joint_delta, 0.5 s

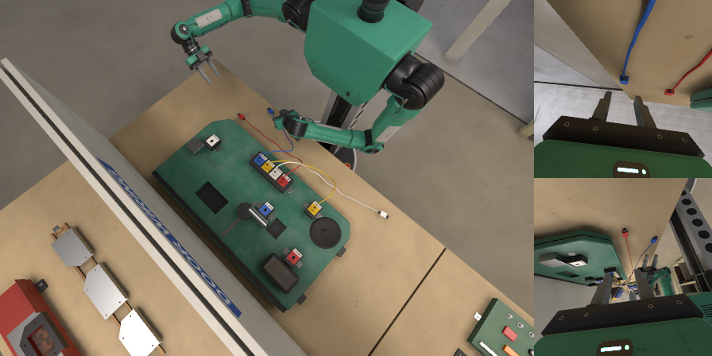R joints -18 60 25 105 -68 97 99, 389 -455 207, -2 75 -67, -100 -1 2, 42. L joints -4 1 -47 114 -137 80 -56, 251 -177 66, -23 -78 -59, 96 -29 0, 42. Torso joints 719. Base. Camera 788 293 1145, -23 -24 -94, -71 71 0

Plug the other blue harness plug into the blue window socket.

L474476476475438446524492 B500500500
